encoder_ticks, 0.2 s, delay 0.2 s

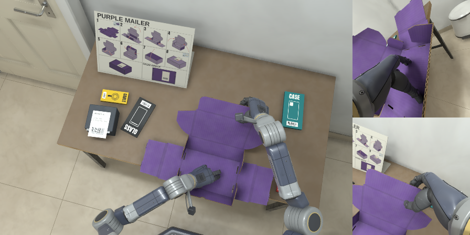R joints 18 85 -57 59 59 -73 42, 686 -63 1046, 1 35 -94, 100 -1 1, 38, tips 15 20 124, 24 73 125, 6 72 125, -10 40 66, -21 39 60. L joints 41 31 -79 104 31 -63 -11, 455 4 795, 18 -2 -98, -56 82 -12, 96, tips 14 14 121, 24 -106 124, 6 -108 125, -10 -40 66, -21 -39 60. Torso joints 520. Base. Camera 212 52 2279, 30 9 -95, 26 -97 -1
2250,3013,1395,2724,2723,1213,2524,38,15,20,124,24,73,125,6,72,125,-10,40,66,-21,39,60,2510,2398,1152,3229,2406,1329,1924,96,14,14,121,24,-106,124,6,-108,125,-10,-40,66,-21,-39,60,520,0,0,2048

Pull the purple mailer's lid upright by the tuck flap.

2327,2997,1387,2926,2729,1135,2633,25,15,26,124,24,67,125,6,64,125,-10,40,67,-21,39,60,2398,2495,1231,3133,2531,1237,1964,96,13,16,120,24,-106,124,6,-107,125,-10,-40,66,-21,-39,60,519,0,0,2048
